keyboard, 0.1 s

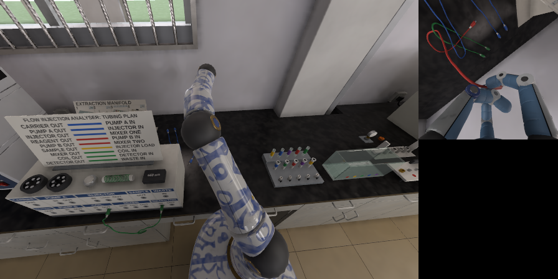R -79 468 690, -27 87 42, -46 -50 73, 14, tips 0 28 103, 8 0 128, -8 0 128. Base. Head -5 47. Camera 748, 0 73 68, 100 0 0

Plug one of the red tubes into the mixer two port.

> d5 r14 w1 e3 x1
